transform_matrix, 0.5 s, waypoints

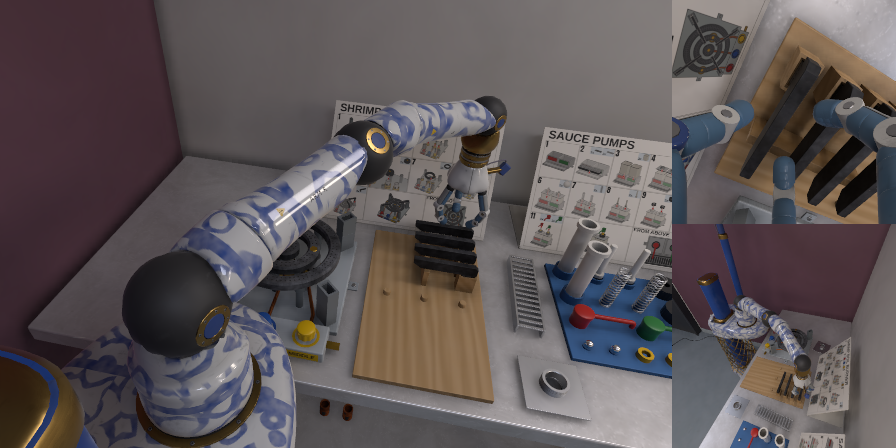R 612 -367 111, 3 0 -100, -100 0 -3, 50, tips 0 -33 147, 28 16 147, -29 17 147. Base. Camera -219 -205 701, 77 11 -62, 18 -98 6
matrix: 0.003 -0.999 0.032 0.612 -1.000 -0.003 -0.004 -0.367 0.004 -0.032 -0.999 0.111; gripper: 0.050; thumb: 0.000 -0.033 0.147; index: 0.028 0.016 0.147; middle: -0.029 0.017 0.147
base: 0.000 0.000 0.000

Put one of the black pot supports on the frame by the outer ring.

matrix: 0.013 -0.999 0.036 0.614 -1.000 -0.013 -0.005 -0.365 0.006 -0.036 -0.999 0.073; middle: -0.029 0.016 0.147
